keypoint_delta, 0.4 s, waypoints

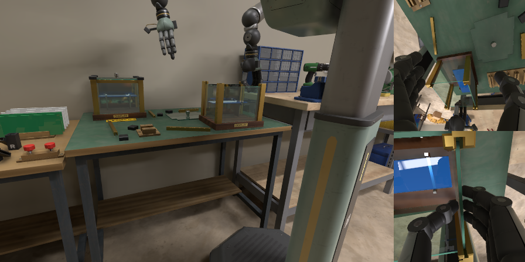R 273 73 995, 11 99 4, 93 -11 36, 2, tips 0 -10 145, 23 10 147, 0 10 147, -23 10 147. L -124 -79 976, 23 97 -10, -1 11 99, 109, tips 0 65 146, 23 -62 147, 0 -62 147, -23 -62 147. Base. Camera 1027, 1 29 96, 100 -3 0

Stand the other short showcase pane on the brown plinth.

R500487500482501492518497506t500488501i500512500m500512500r500513499 L448565447429506467538503548t500490500i500518500m500516500r500517500 B500500500
